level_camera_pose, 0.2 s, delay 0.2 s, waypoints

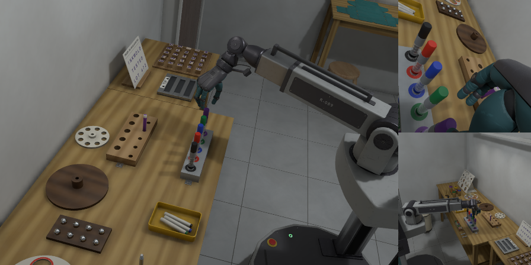R 141 836 1219, 0 100 0, -82 0 -57, 42, tips 15 19 122, 24 76 123, 6 76 123, -9 31 78, -18 32 70. Camera 1021, 8 62 78, 99 -13 0
R535709555500600500418500443042t500500500i500500500m500500500r500500500l500500500

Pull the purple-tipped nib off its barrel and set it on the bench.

R537710557501600500418501443042r500500499l500500501
